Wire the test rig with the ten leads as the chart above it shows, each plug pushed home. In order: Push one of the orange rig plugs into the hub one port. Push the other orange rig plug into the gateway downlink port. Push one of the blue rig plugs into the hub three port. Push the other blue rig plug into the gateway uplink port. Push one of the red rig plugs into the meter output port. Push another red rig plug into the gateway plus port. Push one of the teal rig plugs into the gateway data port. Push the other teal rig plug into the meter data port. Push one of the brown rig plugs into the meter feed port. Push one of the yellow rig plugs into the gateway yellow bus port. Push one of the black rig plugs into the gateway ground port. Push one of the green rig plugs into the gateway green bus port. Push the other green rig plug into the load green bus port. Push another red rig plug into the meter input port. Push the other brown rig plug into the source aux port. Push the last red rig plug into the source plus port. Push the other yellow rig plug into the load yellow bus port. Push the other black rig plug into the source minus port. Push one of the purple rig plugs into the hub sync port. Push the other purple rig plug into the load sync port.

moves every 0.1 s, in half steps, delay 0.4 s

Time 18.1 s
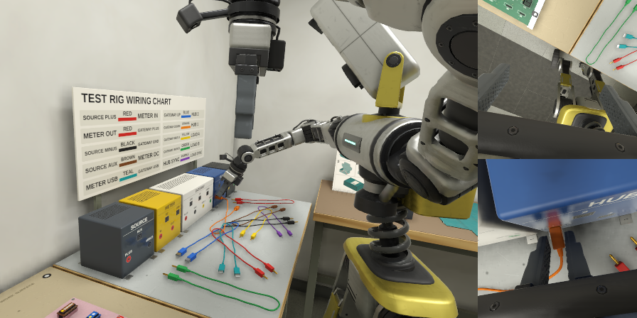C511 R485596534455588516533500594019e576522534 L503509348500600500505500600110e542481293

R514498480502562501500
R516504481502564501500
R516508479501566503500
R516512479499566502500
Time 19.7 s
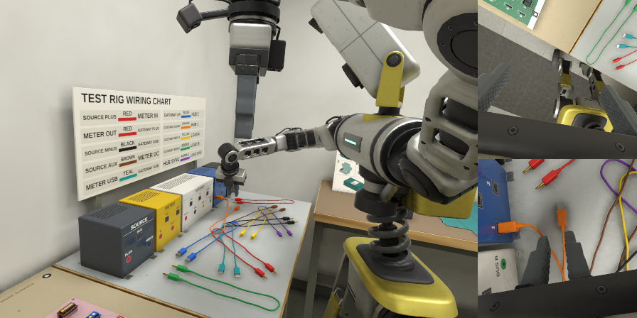C511 R499592521514587548596500472019e555533527 L503509348500600500505500600110e542481293

R504518511500500500503
R507538523
R510552531
R510556531
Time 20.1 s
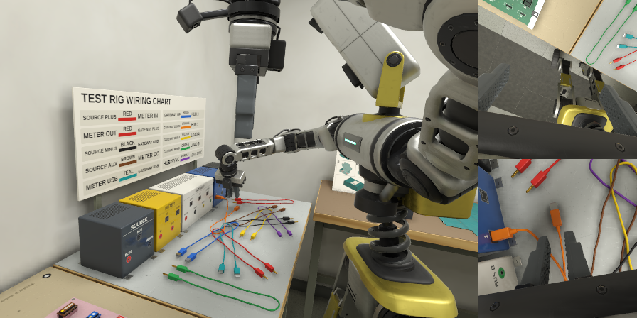C511 R500593520519587546593500463019e554534526 L503509348500600500505500600110e542481293

R510550527e504502502
R508538521e504502502
R506526516
R505518509
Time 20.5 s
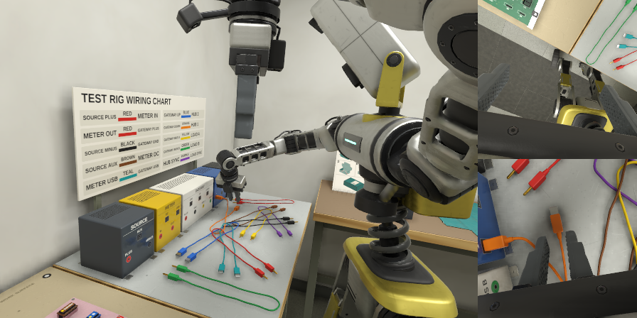C511 R501600525519587546593500463022e556535526 L503509348500600500505500600110e542481293

R503510504
hold
hold
hold
